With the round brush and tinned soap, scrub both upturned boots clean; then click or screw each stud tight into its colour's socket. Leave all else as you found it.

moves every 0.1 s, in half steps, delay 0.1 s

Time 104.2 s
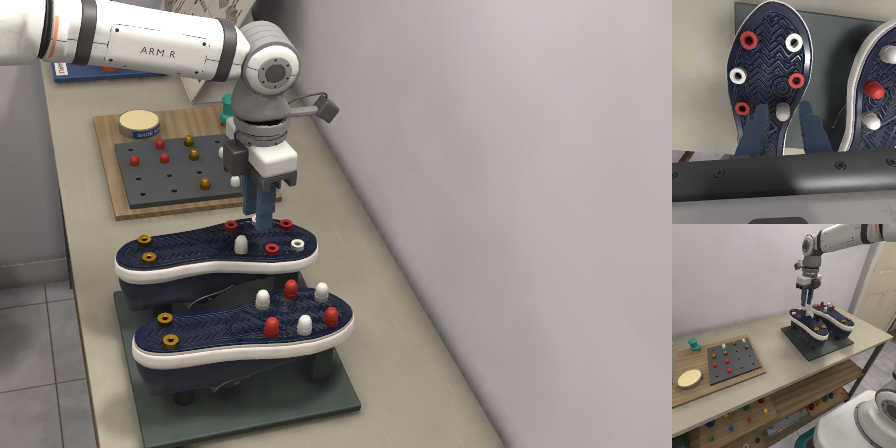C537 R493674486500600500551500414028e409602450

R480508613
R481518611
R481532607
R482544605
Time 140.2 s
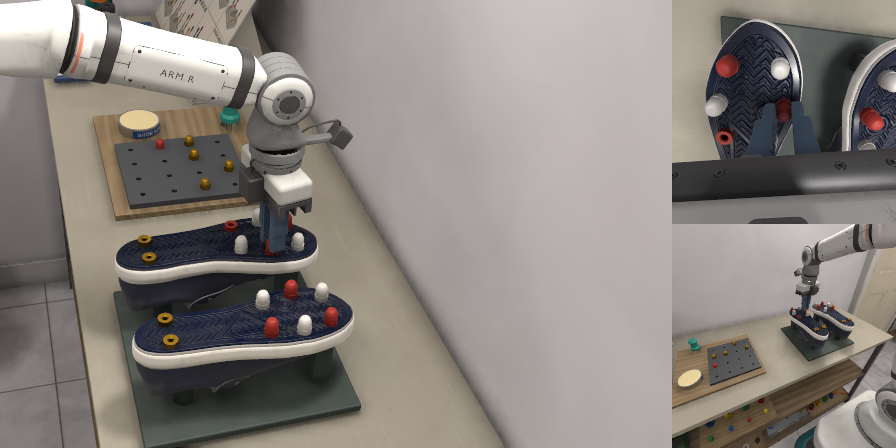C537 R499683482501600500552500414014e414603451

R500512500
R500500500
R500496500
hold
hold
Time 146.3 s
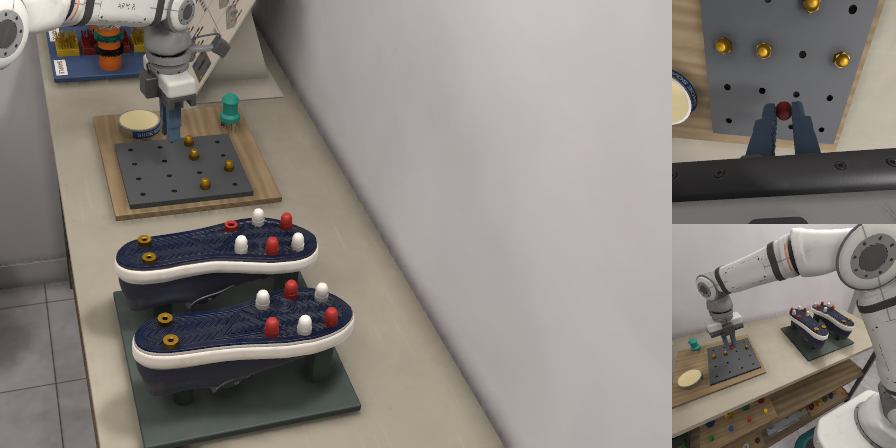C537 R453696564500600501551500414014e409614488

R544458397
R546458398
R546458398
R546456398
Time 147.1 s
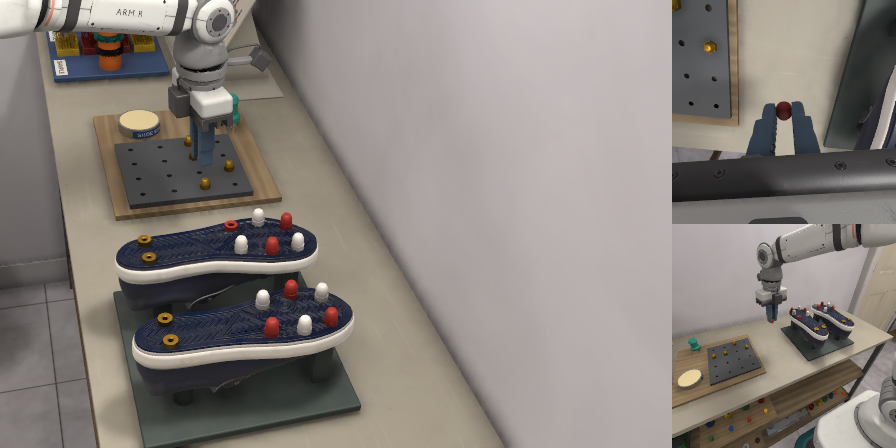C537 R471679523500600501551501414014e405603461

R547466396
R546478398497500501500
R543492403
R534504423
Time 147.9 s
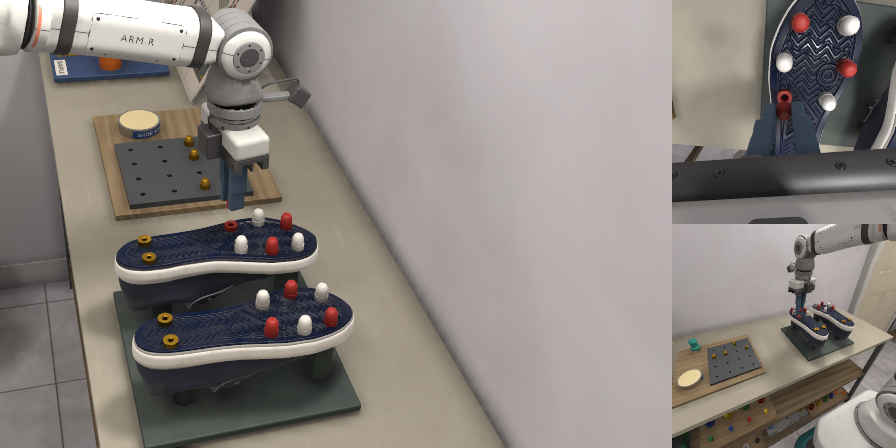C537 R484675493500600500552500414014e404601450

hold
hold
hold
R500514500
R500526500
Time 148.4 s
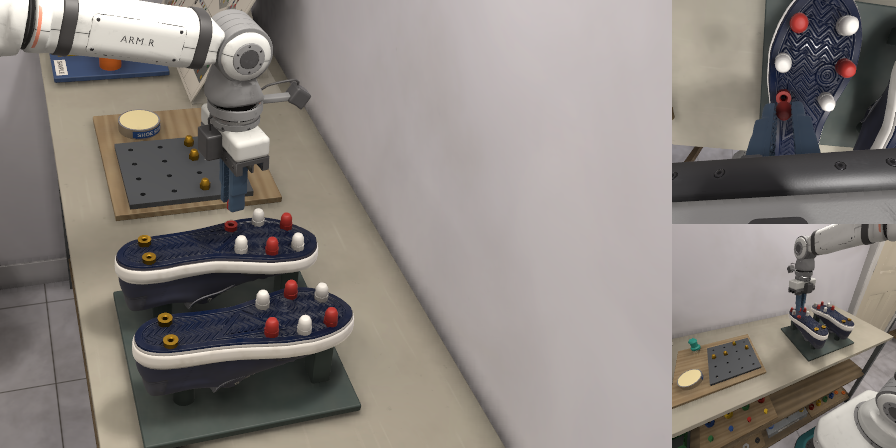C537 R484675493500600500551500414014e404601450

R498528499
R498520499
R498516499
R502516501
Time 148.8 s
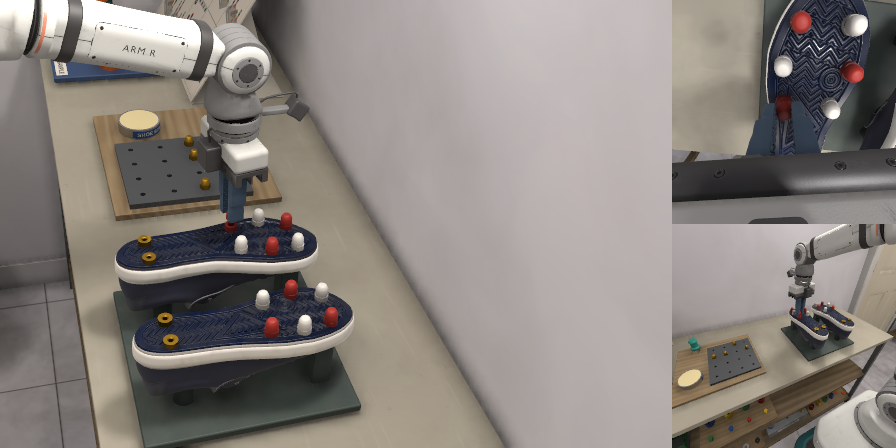C537 R484680493500600500551500414014e404601451

R502518501
R500522500
R502524501
R502530501
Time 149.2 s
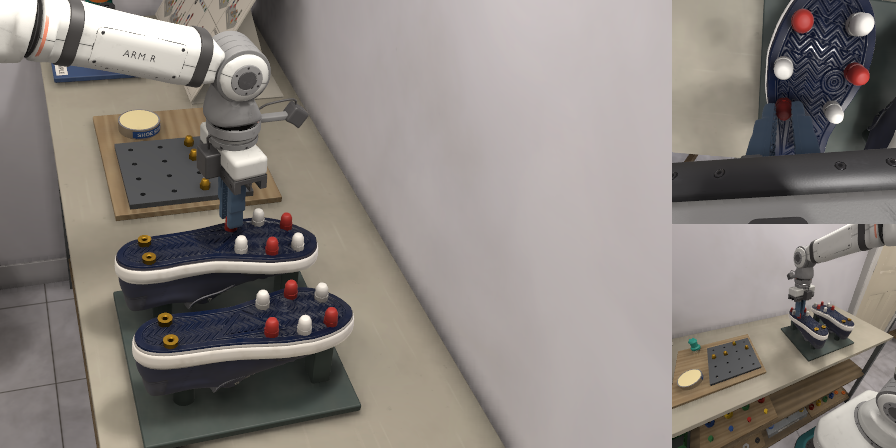C537 R484682493500600500551500414014e405601451

hold
R502528501
R502514501
R502502501
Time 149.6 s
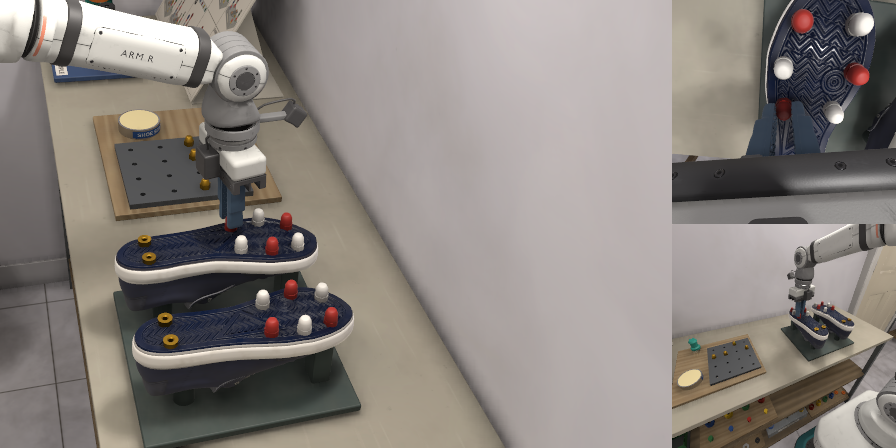C537 R484682493501600500551500414014e405601451

R502498501
hold
hold
R500500500
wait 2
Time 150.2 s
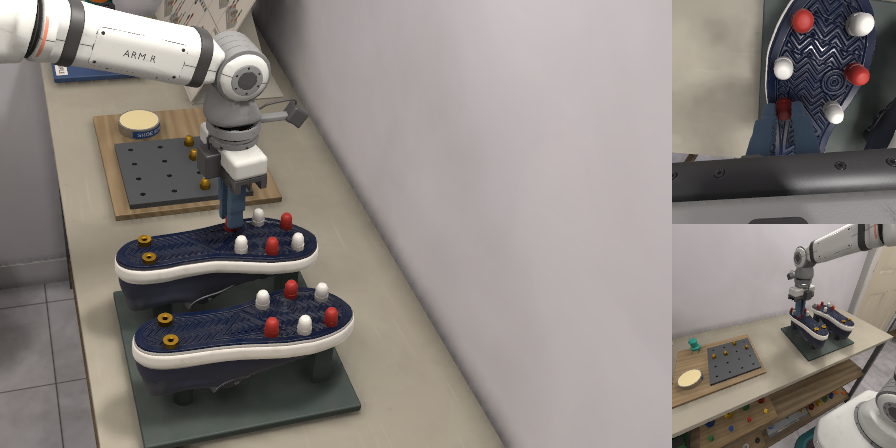C537 R484682493500600500551500414014e405601451

hold
R500500500500500500514
hold
hold
hold
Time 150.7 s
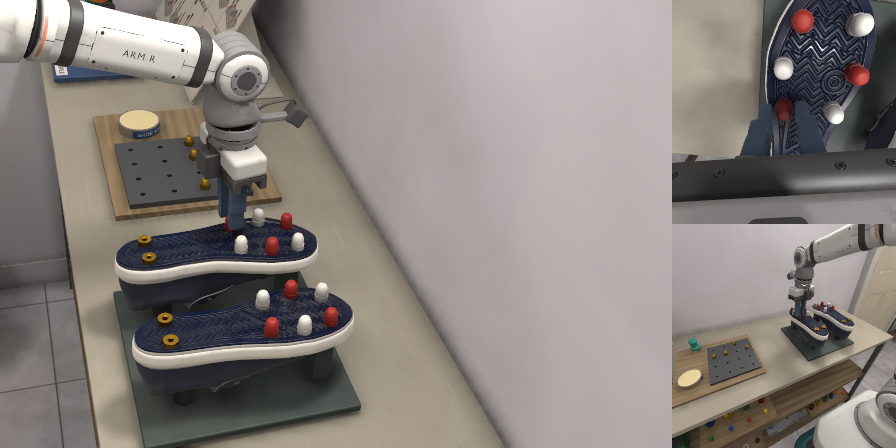C537 R484682493500600500551500414025e405601451

R500498500
R500484500
R501466503
R494458526500504500500
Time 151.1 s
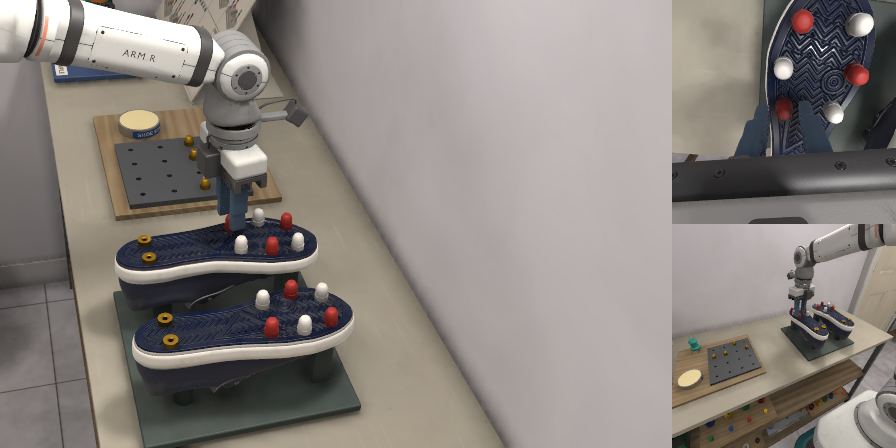C537 R484681493500600500551500414028e404601451

R486466556500506500500
R479490583500508500500
R475514592500508500500
R476534595500508500500
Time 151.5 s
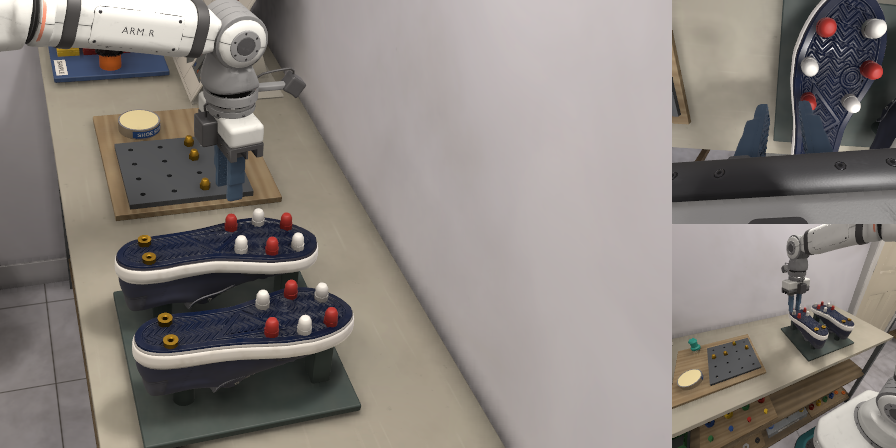C537 R482675503500600500548500412028e405601453

R475546592502508501500
R475552590502508501500
R475552590502508501500
R475552590500508500500
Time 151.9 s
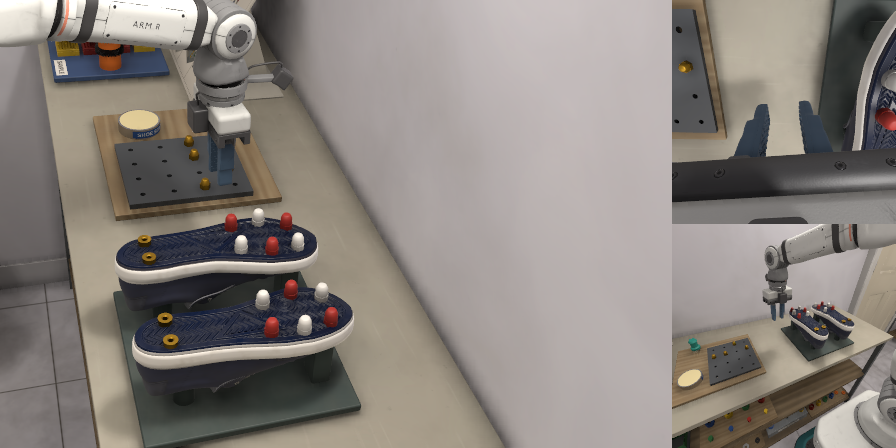C537 R477683521500600500543500410028e409604462

R476552589501508498500
R476552589503508499500
R477552587502508501500
R479552583502508501500
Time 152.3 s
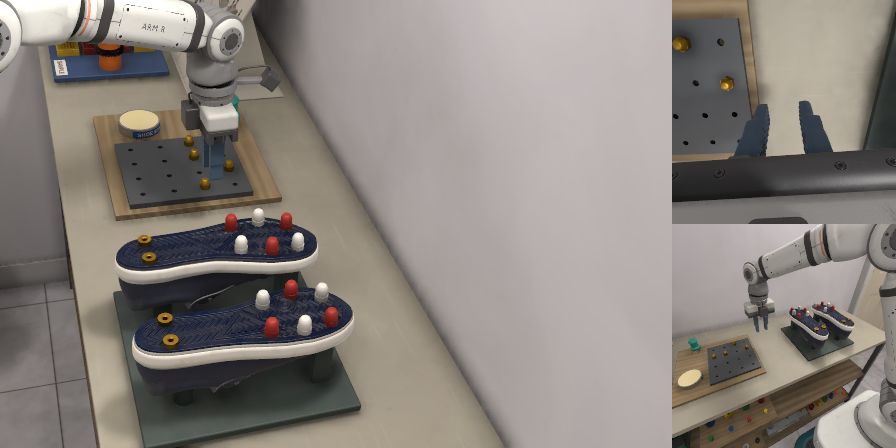C537 R472694539500600500538500407028e413609473

R479548574500508500500
R485538553
R491530531
R496518512
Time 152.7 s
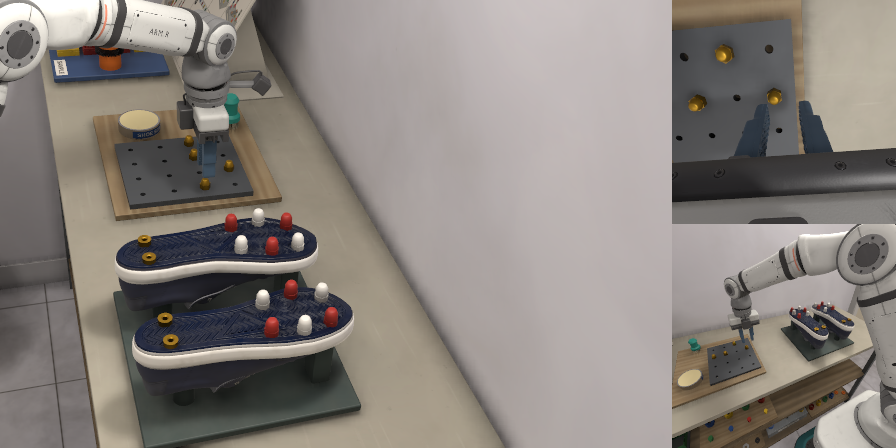C537 R468704554500600499533499406028e416615484

hold
hold
hold
R500518500
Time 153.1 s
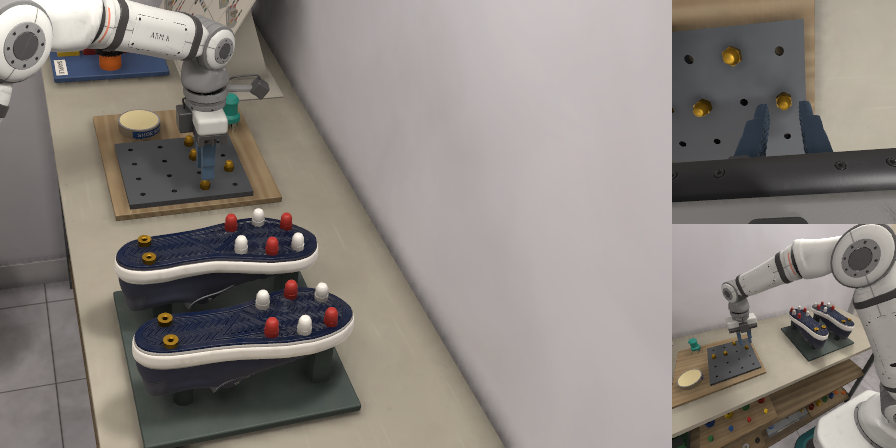C537 R467706556500600500533500406028e417616485

R500536500
R500540500
R501526498
R501512498
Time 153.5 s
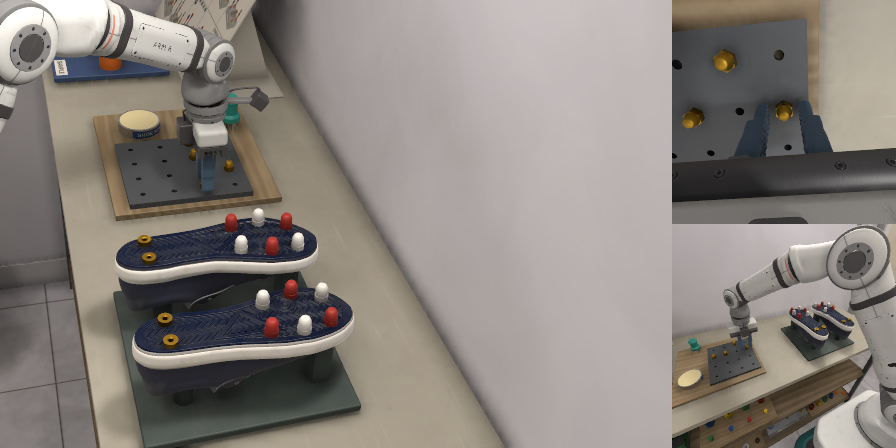C537 R467712556500600500533500406028e418617487

hold
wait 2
R500498500500500500472
hold
hold
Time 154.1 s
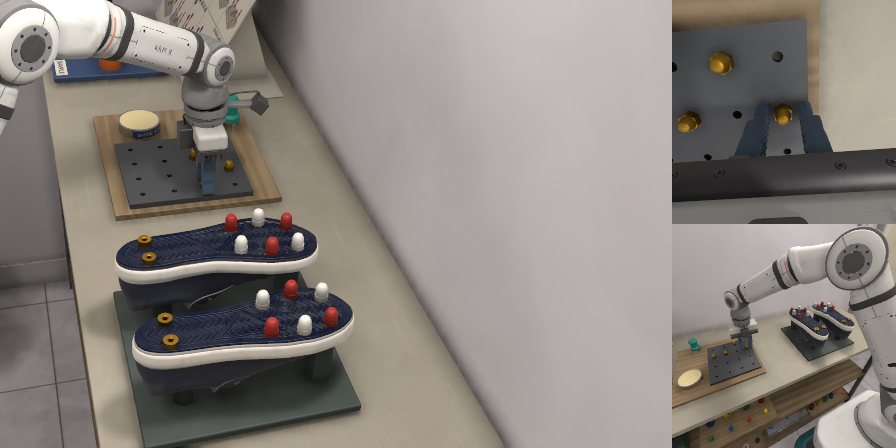C537 R468713556500600500533500406028e418617487

R498500499
hold
hold
R500492500
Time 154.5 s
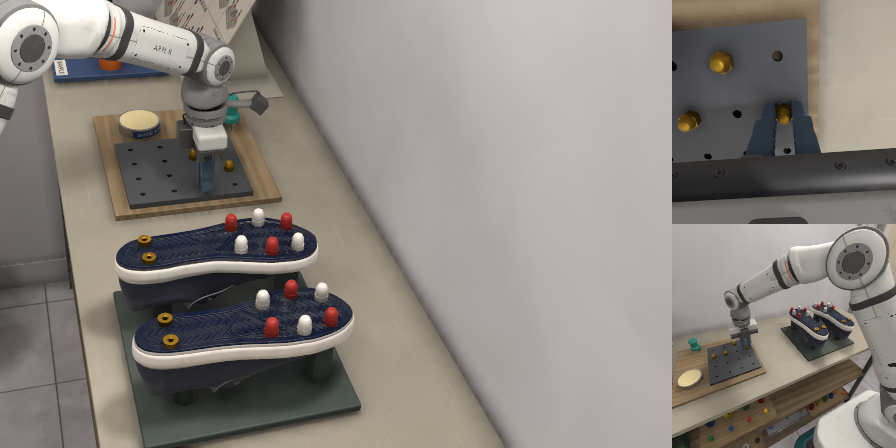C537 R467713556500600500533500406014e418617487

R500476500
R501456489500494500500
R501440467500482500500
R501432440500472500500
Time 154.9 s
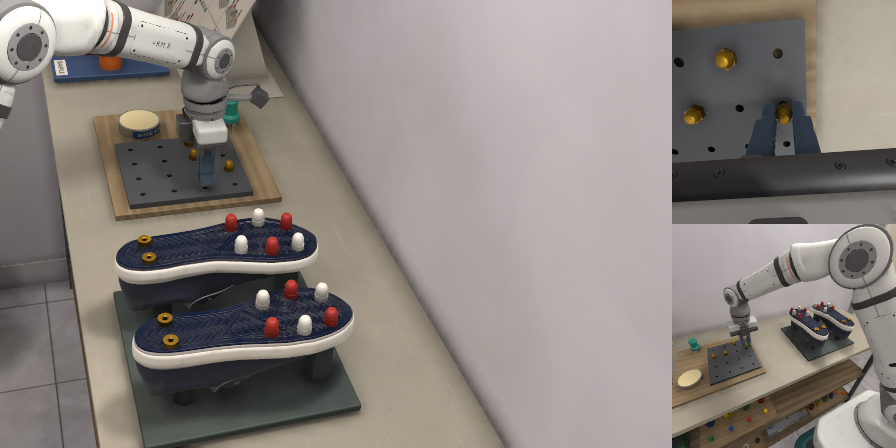C537 R467709555500600500534500406014e417616486

R502434419500468500500
R503440408500468500500
R502442405500470500500
R500442404500470500500
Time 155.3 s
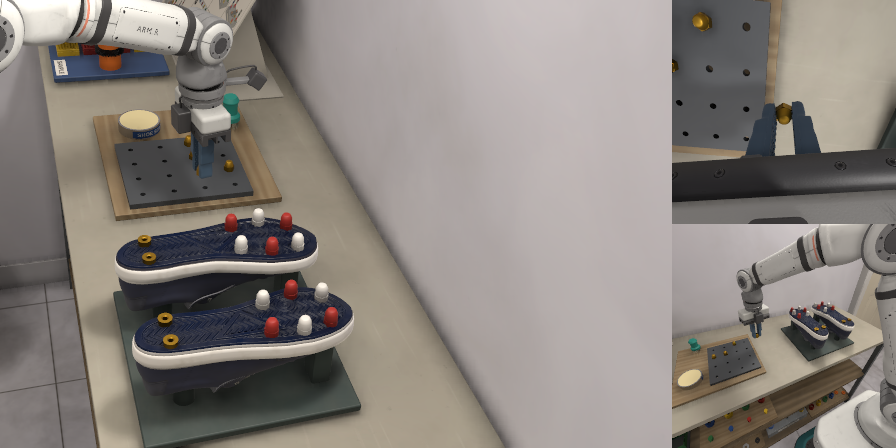C537 R468696540500600500553500415014e411608473

R500442404498468499500
R503442403497468501500
R502442405497468501500
R503446403497470501500
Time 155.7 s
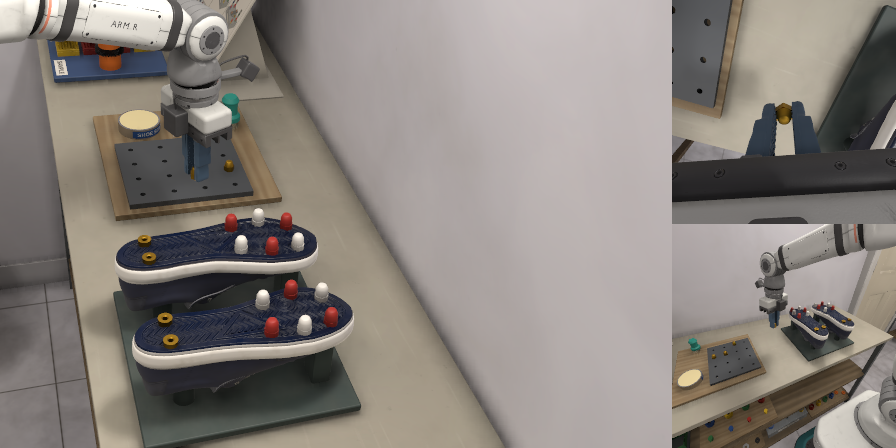C537 R468684521500600501570500429014e403602459

R502450401498470499500
R503462394498468499500
R502476392500468500500
R503490390499468502500
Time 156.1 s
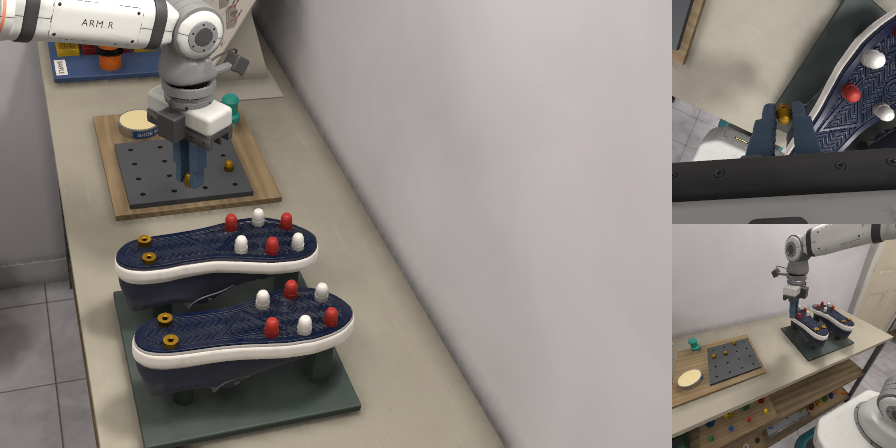C537 R468674501500600501584500446014e394599447

R503496390497470501500
R502500387498470499500
R502500387498468499500
R502500387498468499500
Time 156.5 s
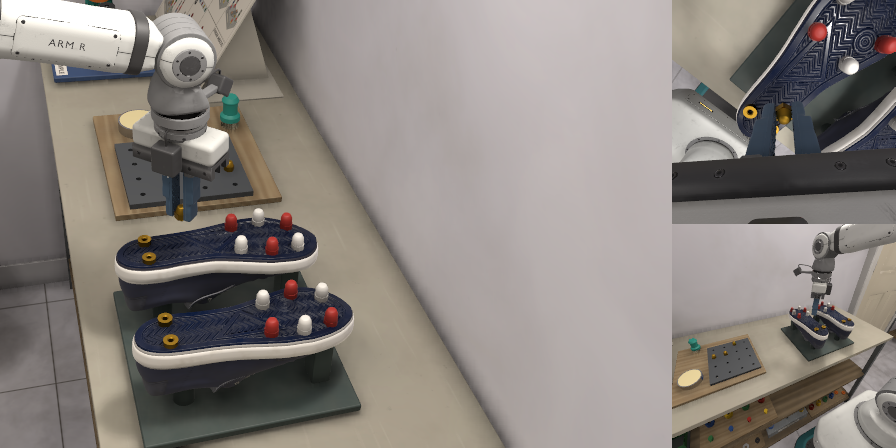C537 R469673479500600501594501466014e386598440

R504500388498468499500
R504500393498468499500
R503500399497468501500
R503504421497476501500
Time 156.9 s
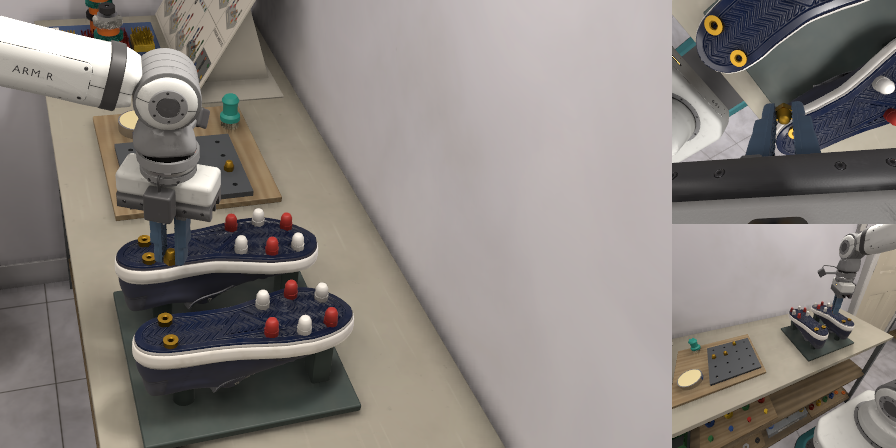C537 R469673457500600501599500488014e379598439

R501512447
R502512474
hold
R501502498
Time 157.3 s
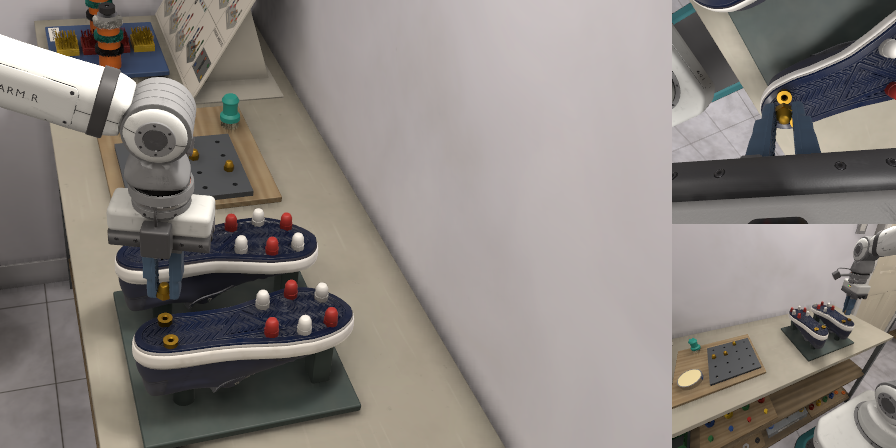C537 R469675445500600500600500499014e378598439

hold
hold
R502516501
R501532503
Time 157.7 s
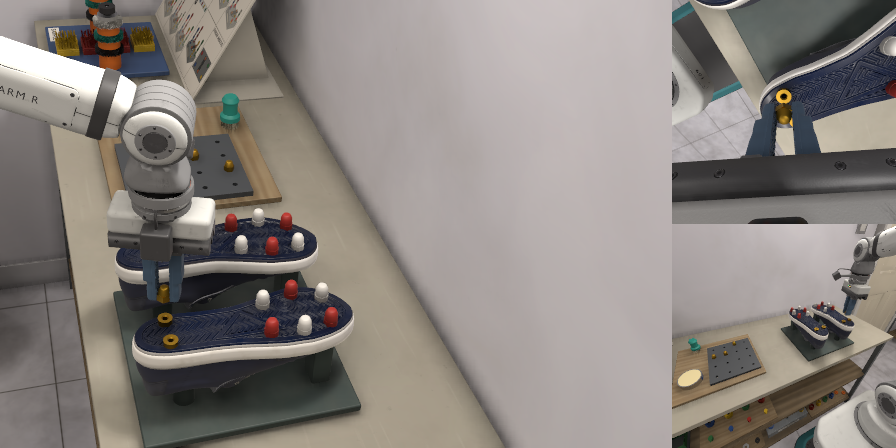C537 R469675444500600500600500498014e379598439

R499536502
R500528500
R498520499
R500514500500506500500
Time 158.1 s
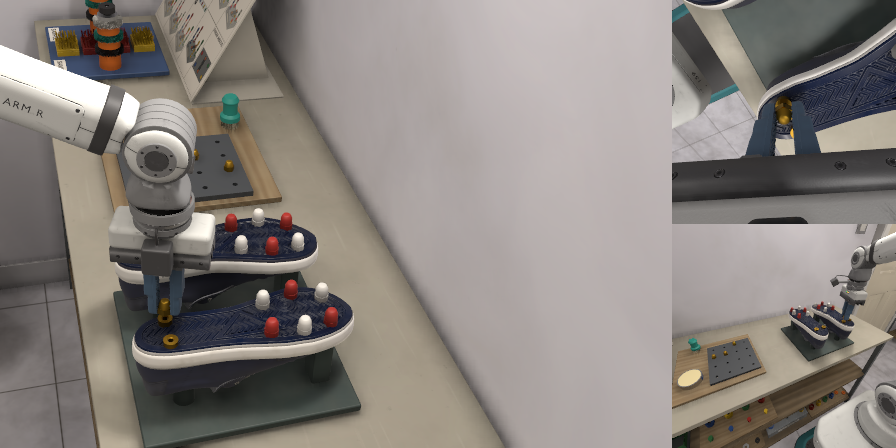C537 R469681445500600500600500498014e380598439

R500506500500544500500
R500506500500584500500
R500506500500610500500
R500506500500614500500
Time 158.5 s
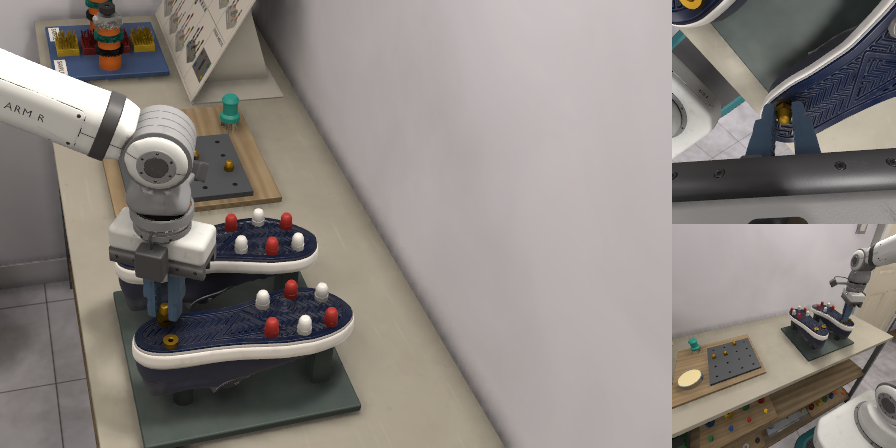C537 R469682445500600500596500471014e380598439

R500506500500616500500
R500506500500616500500
R500506500500616500500
R500506500501616498500
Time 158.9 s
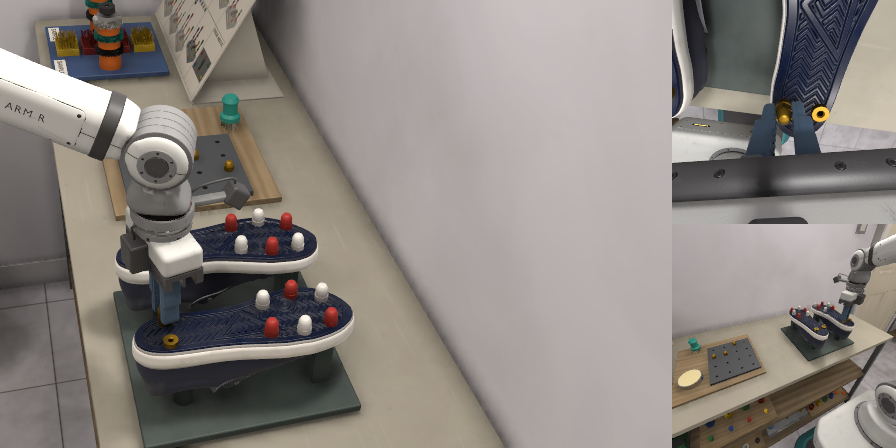C537 R469682445500600500546500411014e381598439

R500506500501616498500
R500506500501616498500
R500506500502616501500
R500506500502616501500
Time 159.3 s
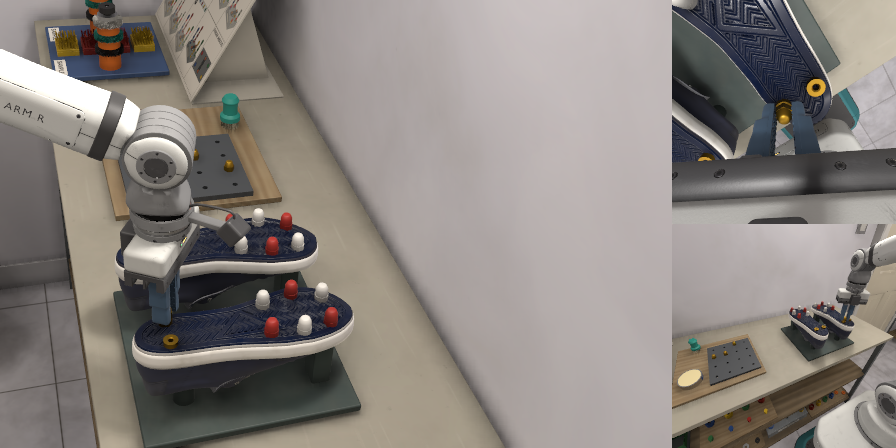C537 R469682444500600500468500405014e381598439

R500506500500616500500
R500506500501616498500
R500506500501616498500
R500506500501616498500
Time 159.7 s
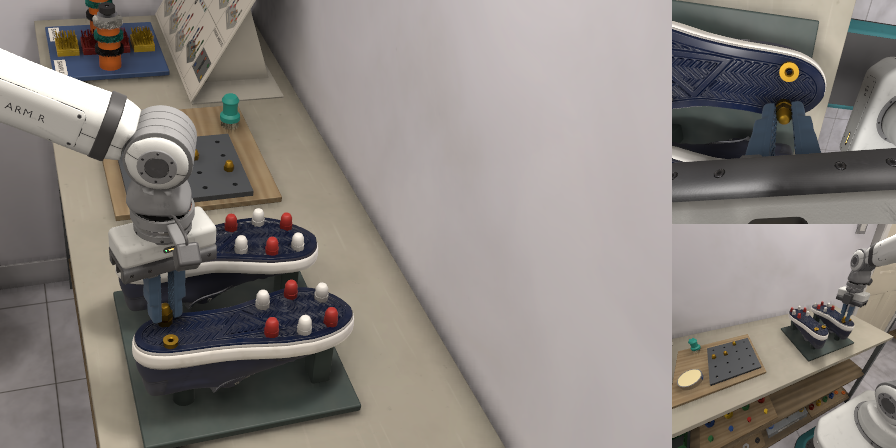C537 R469683444500600500410500457014e381598439

R500506500500616500500
R500506500501616498500
R500506500501616498500
R500504500501610498500
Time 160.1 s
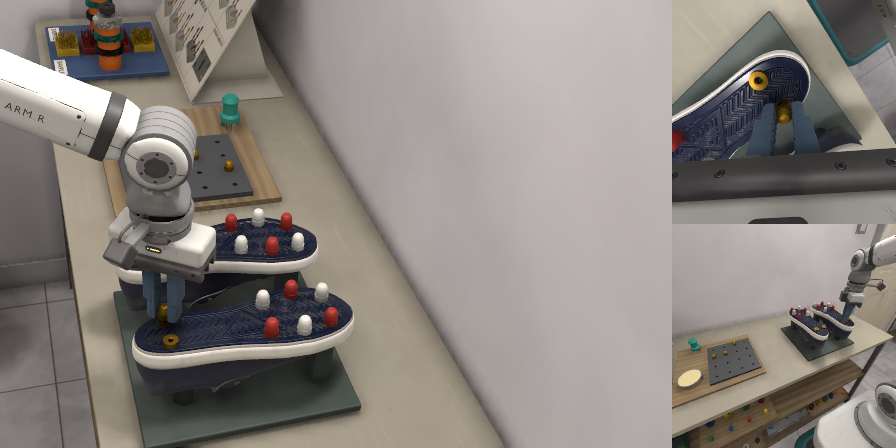C537 R469683444500600500406500534014e381598439

R500504500500586500500
R500504500500560500500
R500504500500544500500
R500504500500538500500
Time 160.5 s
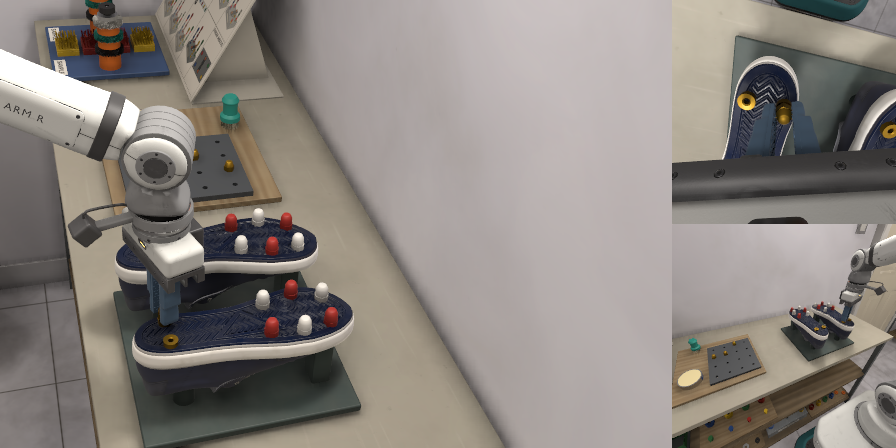C537 R469683444500600500443500582014e380598439

R500504500500538500500
R500504500501536498500
R500504500501524498500
R500504500500510500500
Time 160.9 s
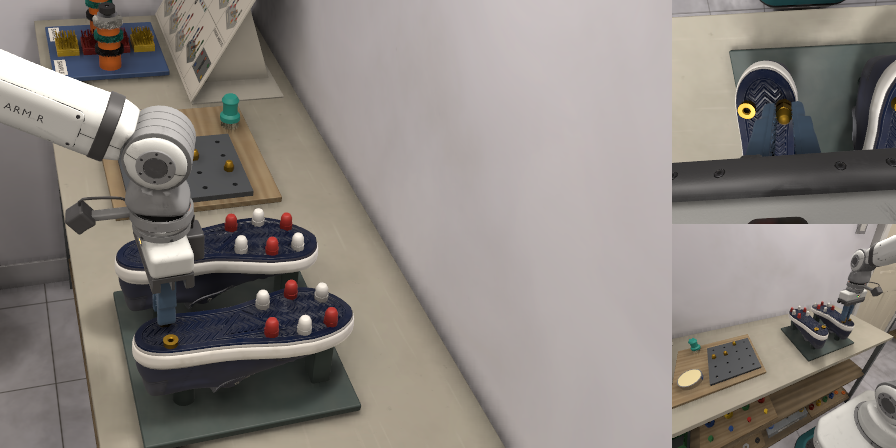C537 R469683444500600500466500594014e380598439

hold
hold
R502502501500500500511
R502500501500494500500
R502500501500456500500
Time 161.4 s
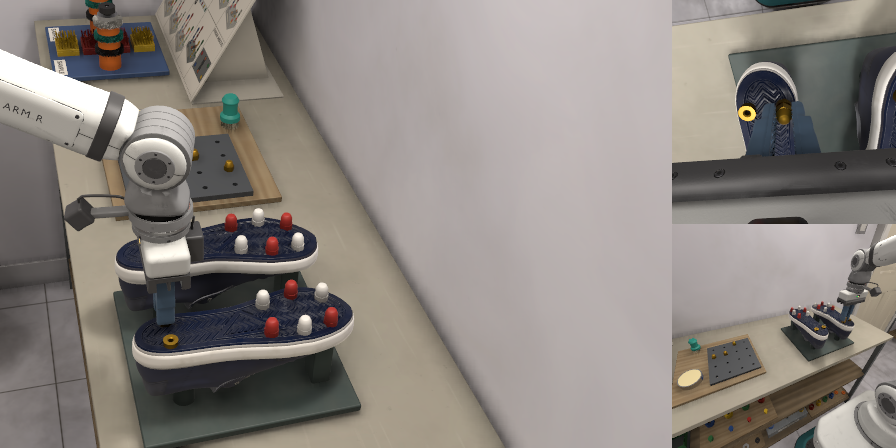C537 R469683444500600500470500595014e380598439

R502500501500414500500
R500500500500390500500
R500500500500386500500
R500500500499384502500
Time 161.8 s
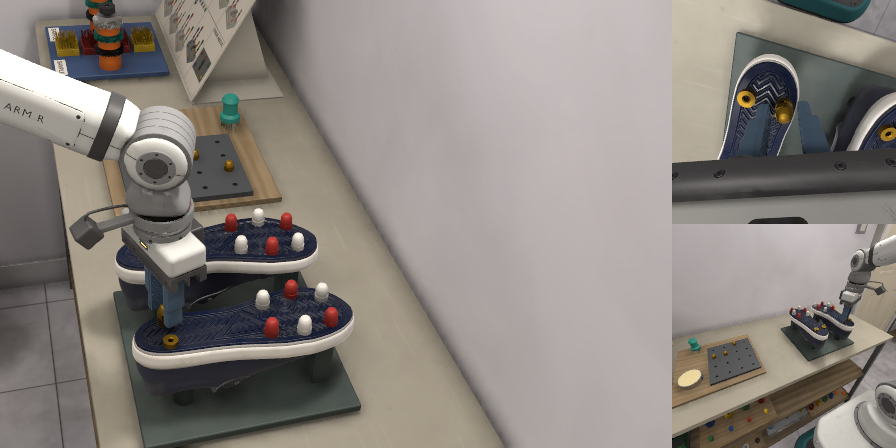C537 R469683445500600500429500570025e380598439

R500500500499384502500
R500500500500384500500
R498500499500384500500
R498500499500384500500
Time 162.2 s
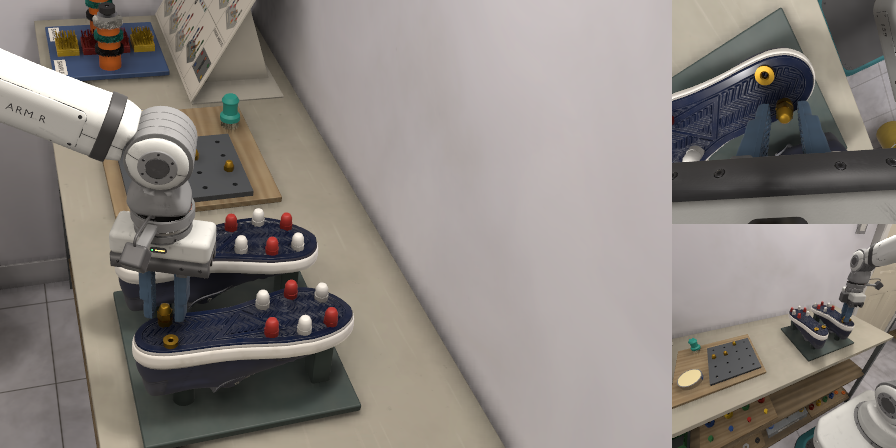C537 R469683445500600500400500497025e381598439

R500500500500386500500
R500500500500386500500
R500500500500384500500
R500500500499384502500
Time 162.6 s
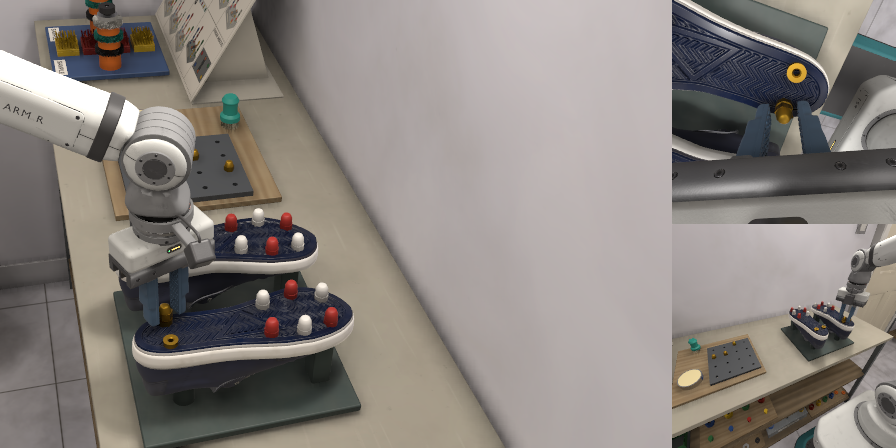C537 R469683445500600500433500426025e380598439

R500500500497384501500
R500500500498384499500
R500498500500384500500
R500498500500386500500
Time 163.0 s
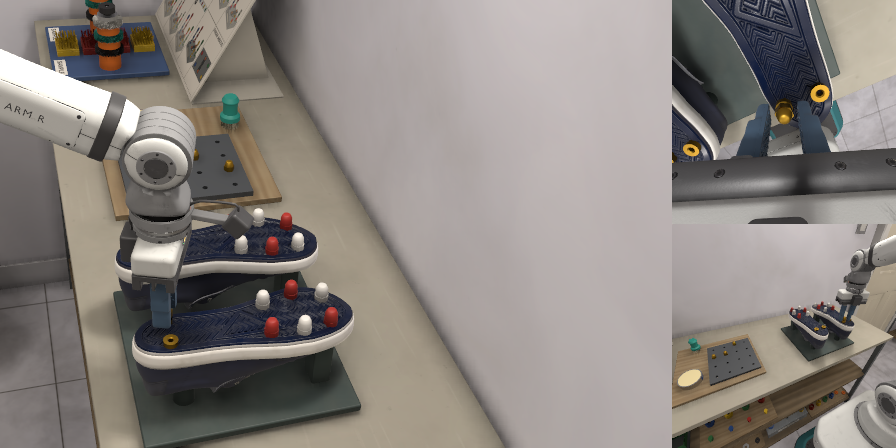C537 R469683445500600500507500400025e380598439

R500500500499386502500
R500500500500384500500
R500500500500384500500
R500500500500386500500
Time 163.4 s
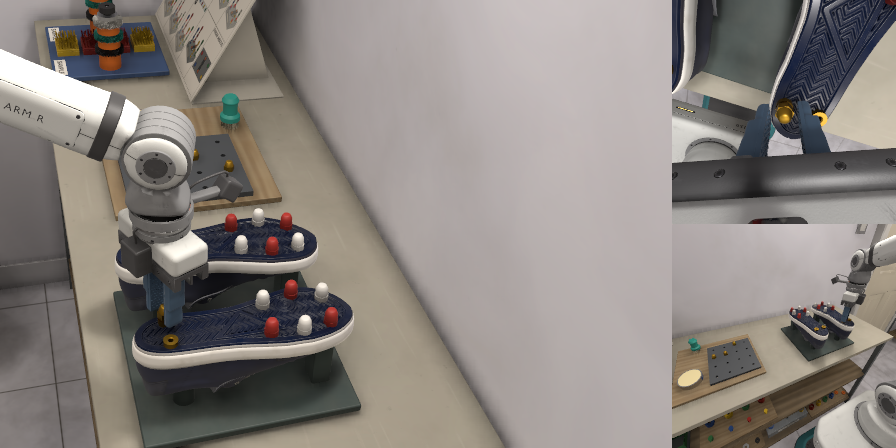C537 R469683445500600500577500436025e380598439

R500500500498386499500
R500500500498384499500
R500500500499384502500
R500500500499384502500
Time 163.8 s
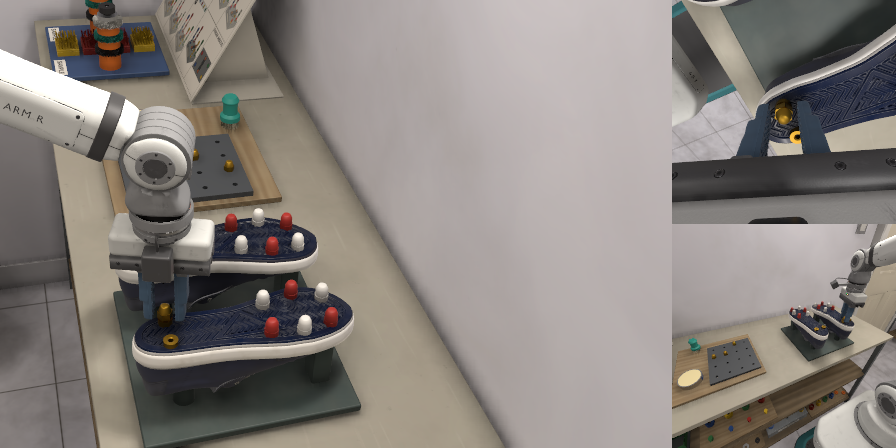C537 R469683445500600500599500511025e380598439

R500500500500392500500
R498500499500430500500
R500500500500470500500
hold
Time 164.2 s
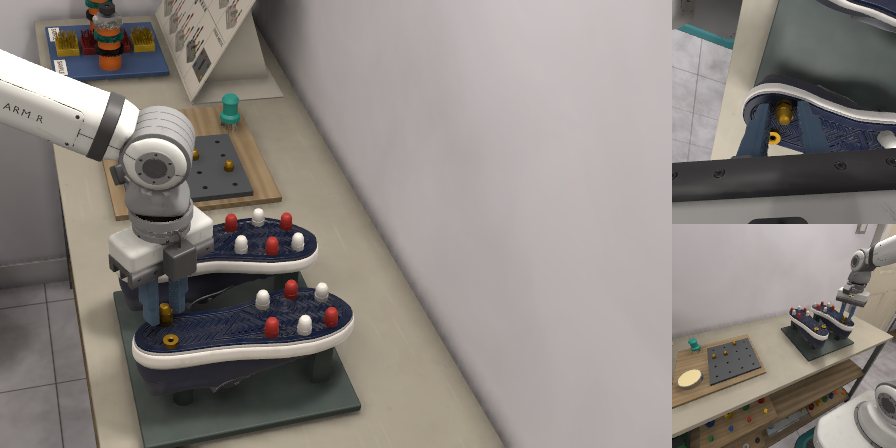C537 R469683445500600500569500572025e380598439

hold
hold
R500500500500502500474
hold
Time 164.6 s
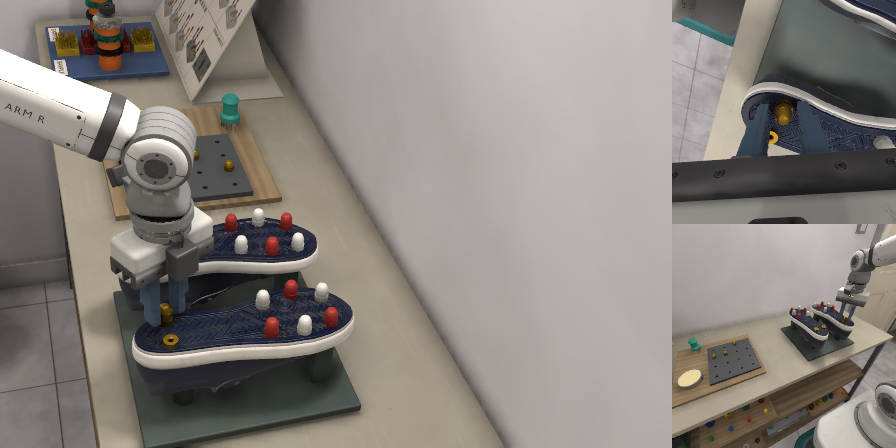C537 R469683445500600500567500574025e381598439

hold
hold
hold
hold
R500498500500524500500
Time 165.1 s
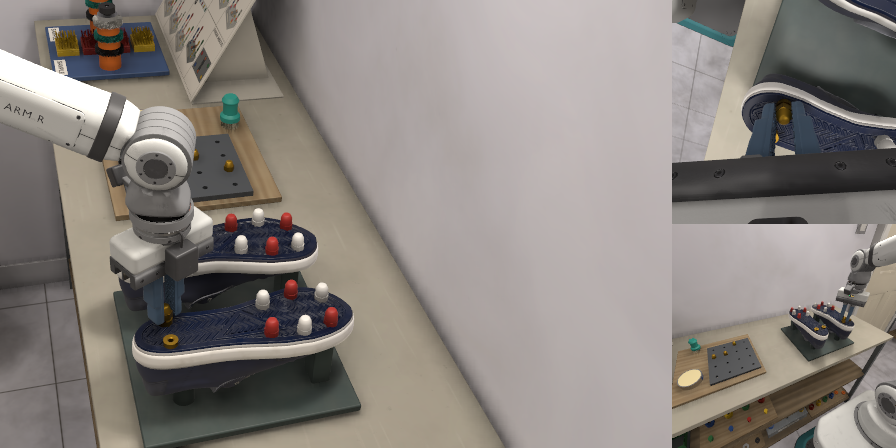C537 R469683445500600500568500573014e380598439

R500498500500566500500
R500498500500600500500
R500498500501612498500
R500498500501616498500
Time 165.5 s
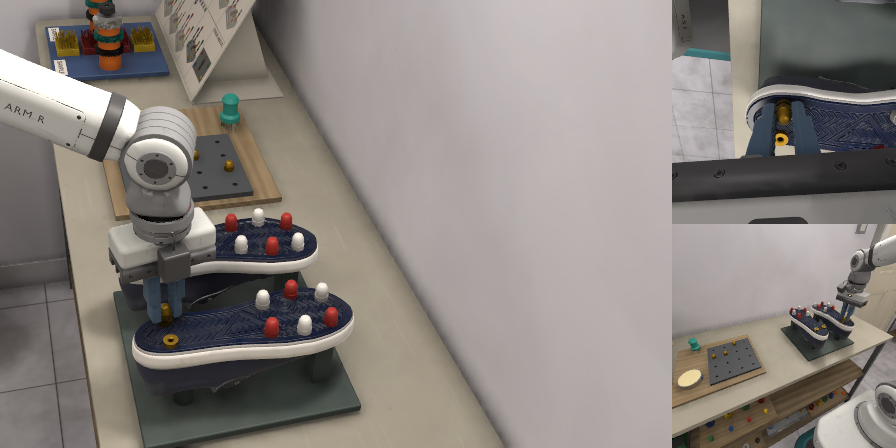C537 R469683445500600500591500542014e381598439

R500498500500616500500
R500500500500616500500
R500500500501614498500
R500500500501616498500
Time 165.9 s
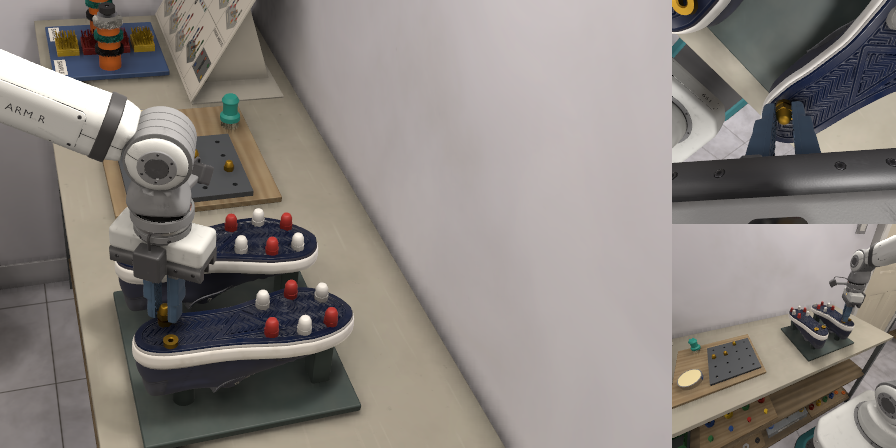C537 R469683445500600500593500464014e381598439

R500498500500616500500
R500498500500616500500
R500500500501614498500
R500498500501616498500
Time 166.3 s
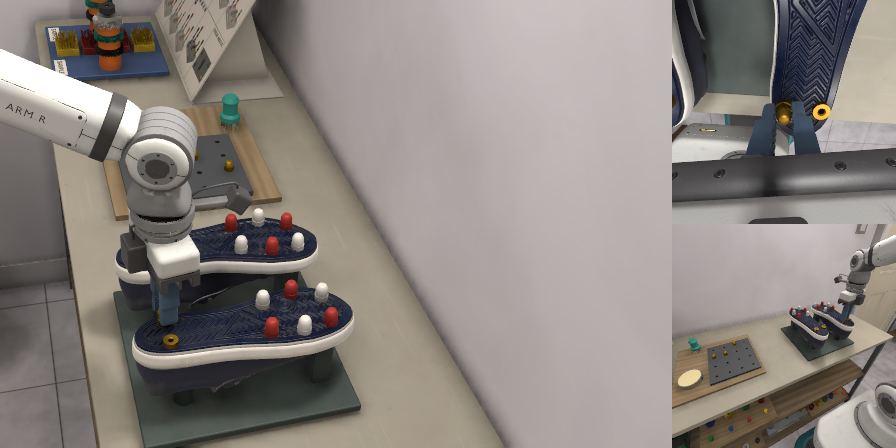C537 R469683445500600500539500408014e381598439

R500498500501616498500
R500498500500616500500
R500498500501614498500
R500498500501616498500
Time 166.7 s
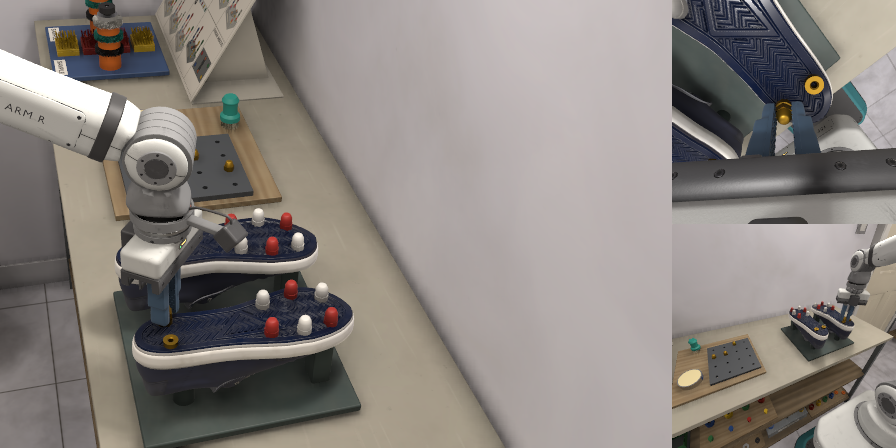C537 R469683444500600500460500408014e381598439

R500500500501616498500
R500500500500616500500
R499498502501614498500
R499498502501616498500
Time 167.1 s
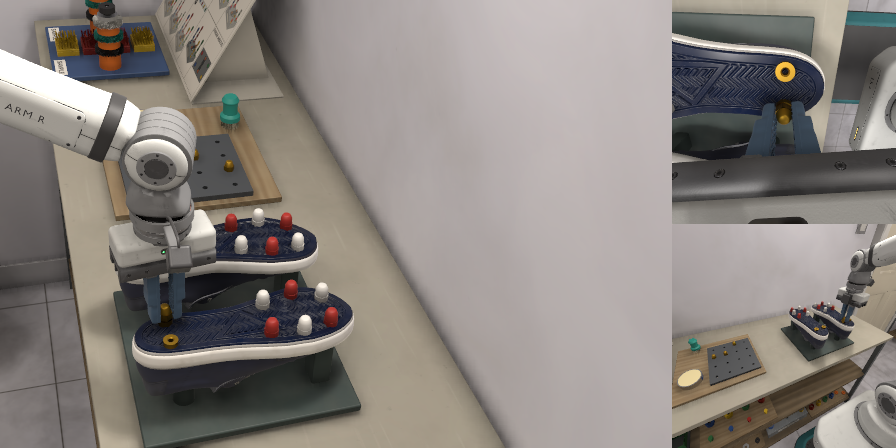C537 R469683444500600500406500465014e381598439

R500498500501616498500
R500500500501616498500
R500500500501614498500
R500500500501598498500
